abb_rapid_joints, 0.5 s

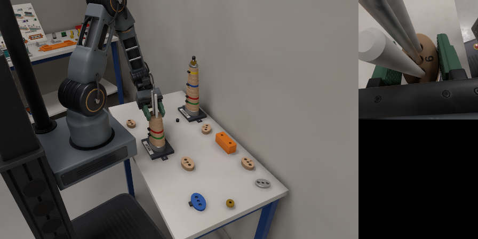R joints -21 25 138 -50 70 -14, 299 -53 171, -19 -85 -49, -98 22 0, 48. Torso joints 476. Base. Camera -155 -781 723, 51 65 -56, 79 -62 0
MoveAbsJ [-21.1,25.5,138.5,-50.2,70.2,-14.0], vmax, fine, tool0;
g_MoveTo 47.5;
Set_torso [475.7];
Set_base [0.0,0.0,0.0];

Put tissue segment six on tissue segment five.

MoveAbsJ [-20.9,25.5,138.2,-49.9,70.3,-14.1], vmax, fine, tool0;
g_MoveTo 71.5;
